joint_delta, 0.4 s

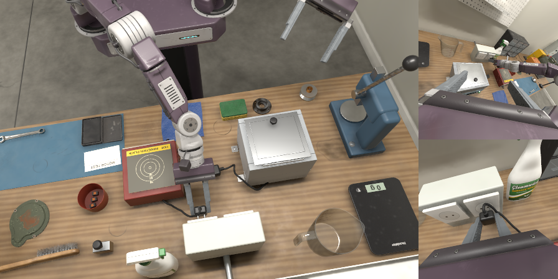R joints -29 76 63 93 -21 -71, 653 42 103, 71 -1 -71, -1 -100 1, 35. L joints 66 26 101 51 84 74, 359 377 386, 59 -58 -55, -48 -81 35, 110. Torso joints 804. Camera 898 77 1016, -45 2 -89, 15 99 -5

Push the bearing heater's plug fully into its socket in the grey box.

R499504499481498519465 L499501499500500500500
